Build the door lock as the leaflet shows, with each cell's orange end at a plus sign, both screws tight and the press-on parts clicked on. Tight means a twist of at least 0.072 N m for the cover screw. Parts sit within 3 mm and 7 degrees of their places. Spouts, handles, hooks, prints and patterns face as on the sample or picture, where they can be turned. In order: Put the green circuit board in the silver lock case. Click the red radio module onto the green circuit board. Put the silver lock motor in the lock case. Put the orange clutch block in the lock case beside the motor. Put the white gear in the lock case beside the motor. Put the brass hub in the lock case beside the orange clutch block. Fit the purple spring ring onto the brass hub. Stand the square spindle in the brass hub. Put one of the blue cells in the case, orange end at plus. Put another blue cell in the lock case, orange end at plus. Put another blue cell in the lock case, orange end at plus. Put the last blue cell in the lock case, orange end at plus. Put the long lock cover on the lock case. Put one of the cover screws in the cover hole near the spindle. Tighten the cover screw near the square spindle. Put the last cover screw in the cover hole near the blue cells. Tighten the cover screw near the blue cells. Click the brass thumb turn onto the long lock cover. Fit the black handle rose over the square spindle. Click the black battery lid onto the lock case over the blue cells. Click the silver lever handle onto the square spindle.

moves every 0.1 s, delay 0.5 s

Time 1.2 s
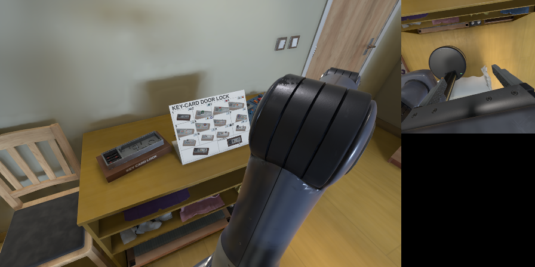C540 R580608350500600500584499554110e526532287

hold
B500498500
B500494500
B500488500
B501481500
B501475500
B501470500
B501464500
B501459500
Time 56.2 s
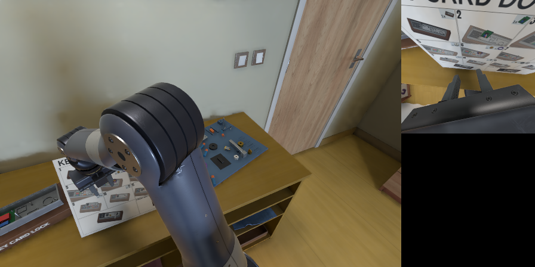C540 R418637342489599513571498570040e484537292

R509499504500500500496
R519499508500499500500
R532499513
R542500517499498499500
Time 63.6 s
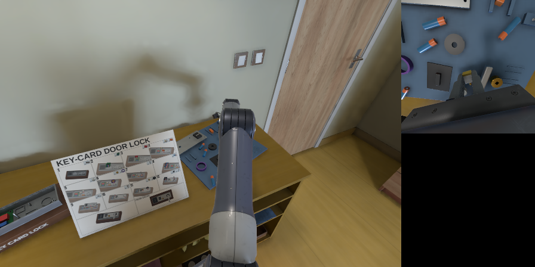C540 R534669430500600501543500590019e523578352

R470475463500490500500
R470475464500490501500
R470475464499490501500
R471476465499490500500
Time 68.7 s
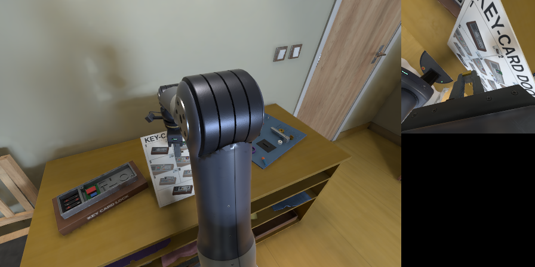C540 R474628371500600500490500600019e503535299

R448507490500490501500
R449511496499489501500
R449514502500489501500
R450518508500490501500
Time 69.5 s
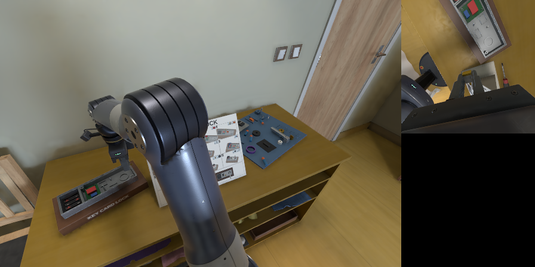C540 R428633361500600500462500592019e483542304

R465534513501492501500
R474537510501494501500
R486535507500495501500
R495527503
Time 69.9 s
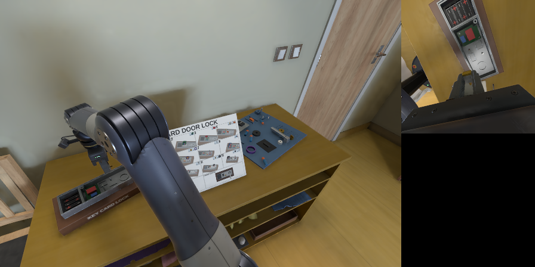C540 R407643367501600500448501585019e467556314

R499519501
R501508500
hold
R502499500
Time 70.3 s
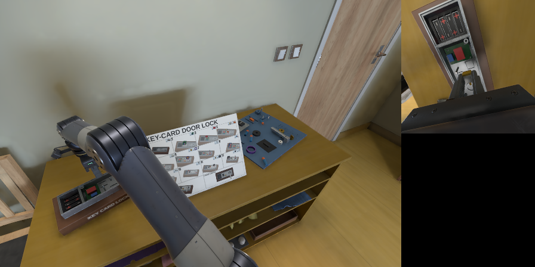C540 R396658372500600500440500580019e456570320

hold
hold
hold
hold
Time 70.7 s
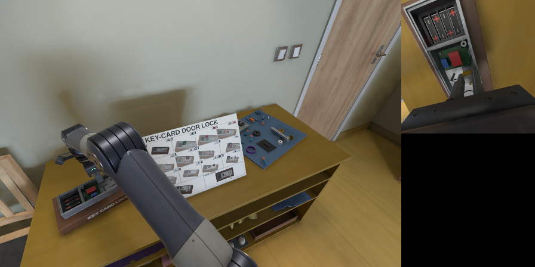C540 R395664372500600500439500579019e455572321

hold
hold
R502499499
hold
hold
R501498500
hold
R501499500
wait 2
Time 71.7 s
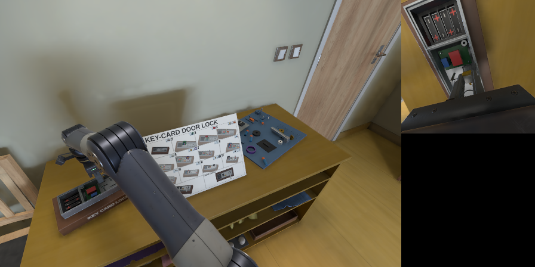C540 R395664372500600500439500579019e455572321

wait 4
R502503500
R502506499
R501508499
R501508499
R501508500
R501507500
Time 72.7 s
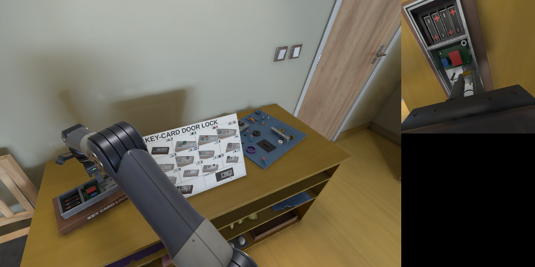C540 R395664372500600500439500579019e455572321

R501507499
R502507499
hold
hold
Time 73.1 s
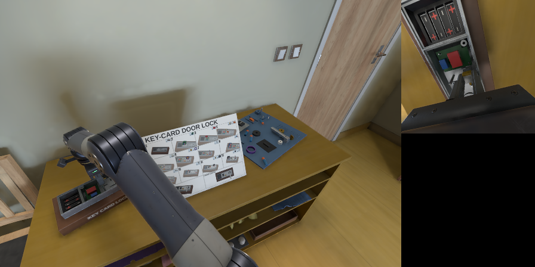C540 R396667372500600500439500579019e454573322

R501500500501500500510
R501500500501500500504
hold
hold
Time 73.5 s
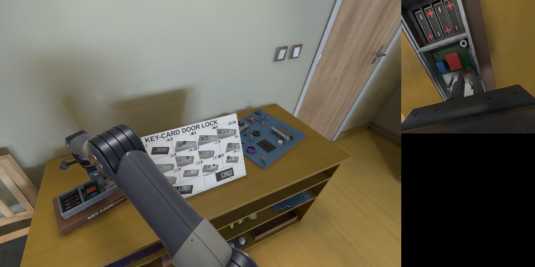C540 R396671372500600500439500579019e454575322

hold
hold
hold
hold
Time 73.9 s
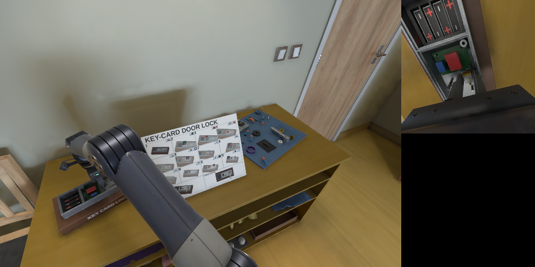C540 R396671372500600501439499579023e454575322

R501495500
R501487500
R502476499500501501500
R505468498500503501500
R516462493501508500500
R527460488501512501500
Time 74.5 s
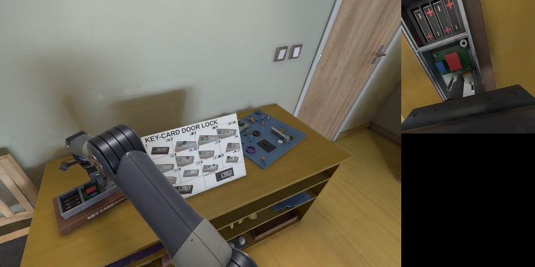C540 R396671372500600501439500579023e454575322

R536461484501516501500
R540465483502518501500
R542468482502519502500
R542470482502519502500
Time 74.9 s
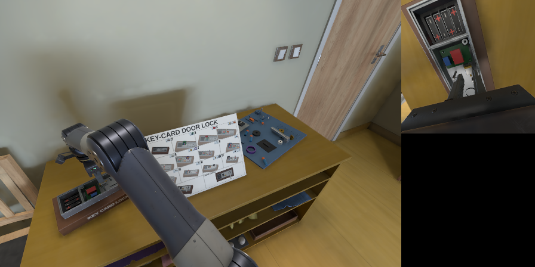C540 R397660371499600501442499581023e456570320

R542470482501518502500
R541471482501517501500
R537474483500513501500
R530479486500509501500
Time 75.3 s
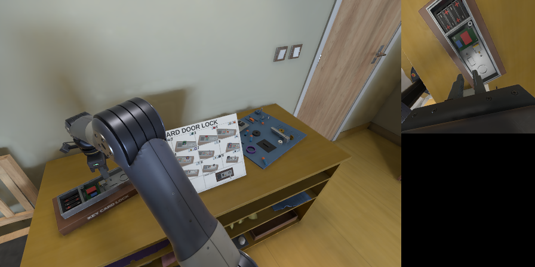C540 R414642363497600505467495594023e473548308

R517488493500505500500
R506496498
hold
hold
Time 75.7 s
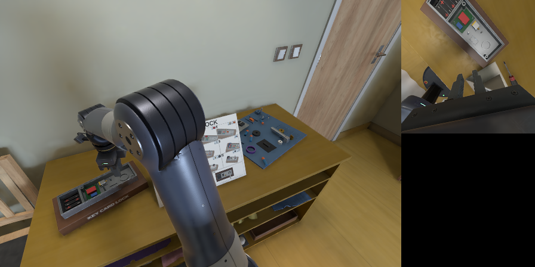C540 R431630355496600507492492599023e489537296

hold
hold
hold
hold
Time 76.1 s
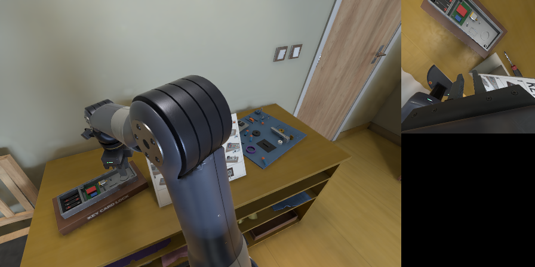C540 R436627353496600508496492600023e493535293

hold
B500498500
B499493500
B497485500
B496477500
R502499501 B495469500
B494462500
B493456500
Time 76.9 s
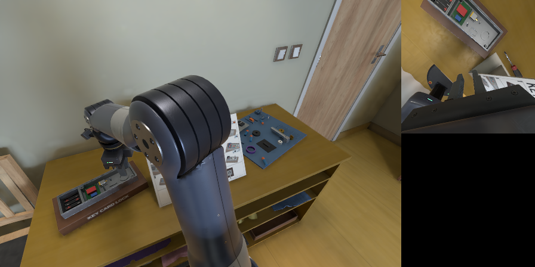C540 R436627353496600507496492600023e494535294

B492450500
B491445500
B491441500
B490437500
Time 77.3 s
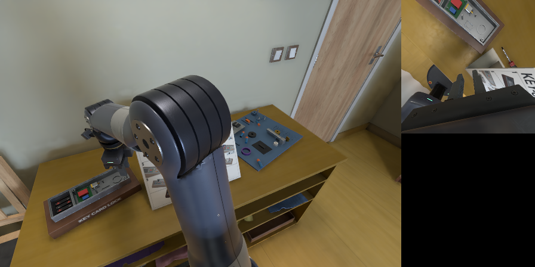C540 R436627353496600507496492600023e495535295

B489434500
B489432501
B489430501
B489431500
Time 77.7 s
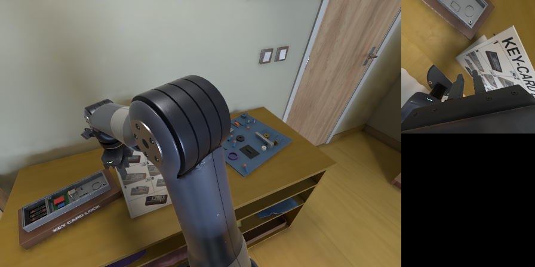C540 R436627353496600507496492600023e496535295

B489431500
B489433500
B490435500
B490439500
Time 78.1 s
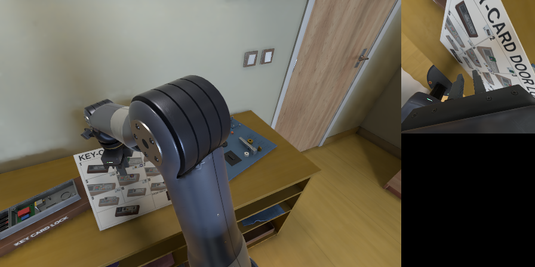C540 R435627353496600507496492600023e496535295

B491443500
B492448500
B493454500
B493461500
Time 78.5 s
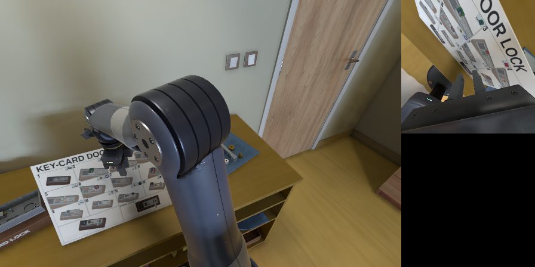C540 R436627353496600507496492600023e496535295

B494467500
B496474500
B497482500
R499500499 B498490500
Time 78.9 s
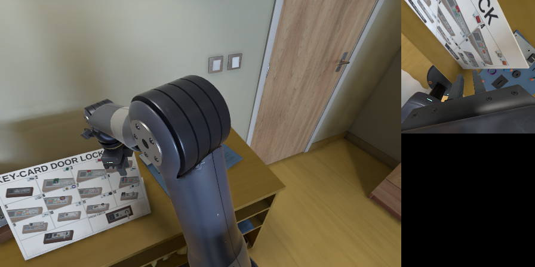C540 R435627353496600507496492600023e494535294

hold
hold
R502503507500502500508
R505506517500504501500
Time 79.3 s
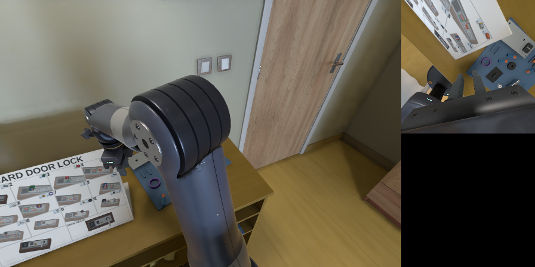C540 R435627353496600507496492600023e492535293

R508511530501507501500
R511515539501510501500
R513518544501513502500
R513518547501515503500
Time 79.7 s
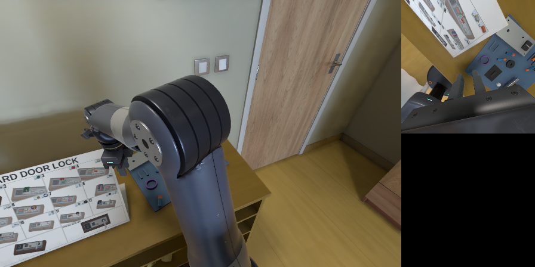C540 R436627353496600507496492600023e492536294

R513518548501516503500
R513519549501517503500
R513519547502518503500
R513519548502519503500
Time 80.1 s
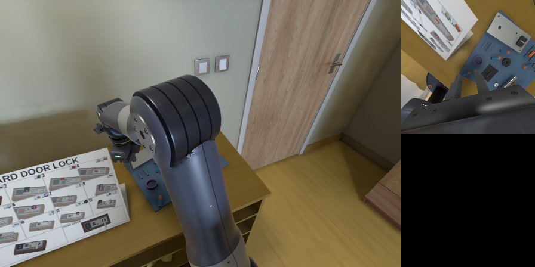C540 R439633368495600509509492599031e489539304

R512518548501518504500
R513519548501519504500
R513519548501519504500
R513519548501518504500
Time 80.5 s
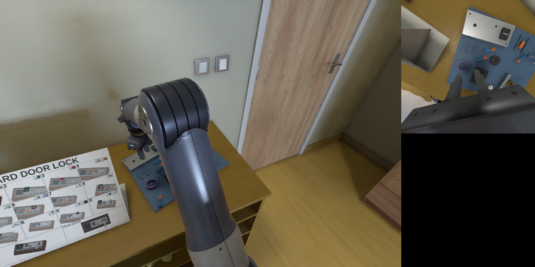C540 R445642389493599511534492594031e487547318

R513518548501517504500
R513519548501517504500
R512521547501515504500
R511522545501514503500
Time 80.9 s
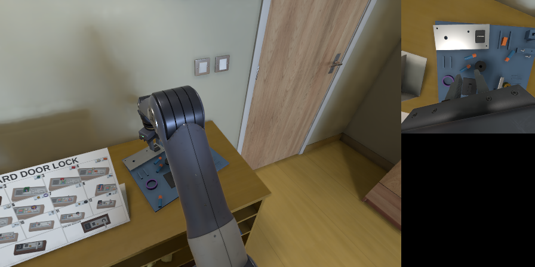C540 R451650410492599514560493580031e487559333

R510524537501511503500
R507525526501508502500
R504521514501505501500
R501516505
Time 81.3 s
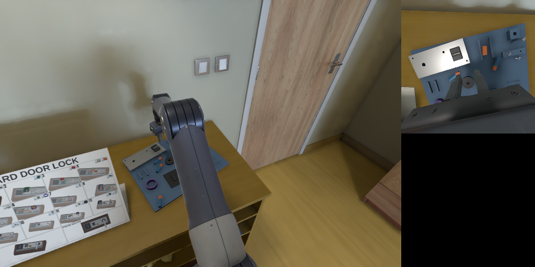C540 R457659431490598517578497562031e488576347

R500508500
hold
hold
hold
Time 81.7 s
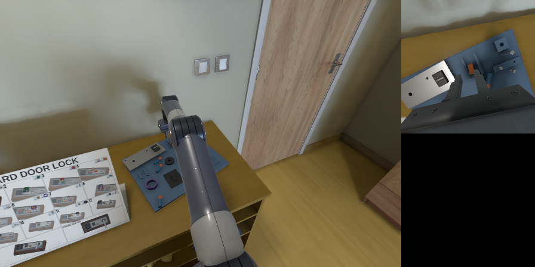C540 R461670445489598519587500549031e489593355

hold
hold
hold
R501498499
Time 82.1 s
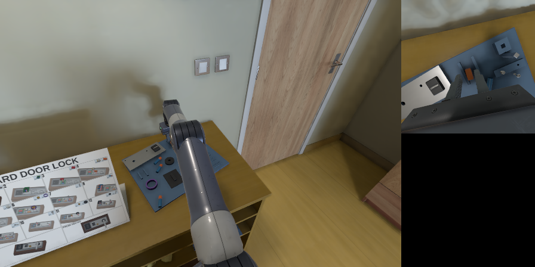C540 R461674446489597520587500549031e489595356

hold
hold
hold
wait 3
R500503499
